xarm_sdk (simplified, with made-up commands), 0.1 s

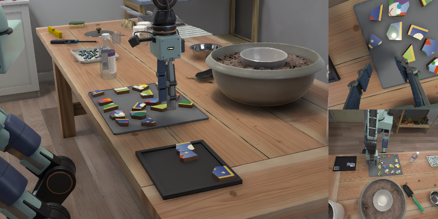R 489 23 69, 1 -1 -100, -20 98 -1, 64. Base. Camera 358 -1178 510, 9 93 -37, 99 -11 -3
arm.set_servo_cartesian([488.6, 22.6, 68.9, -179.5, 0.2, -168.3])
arm.set_gripper_position(393)
base.move(0.0, 0.0, 0.0)

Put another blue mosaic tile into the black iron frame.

arm.set_servo_cartesian([475.2, 83.9, 64.4, -179.9, 0.3, -152.1])
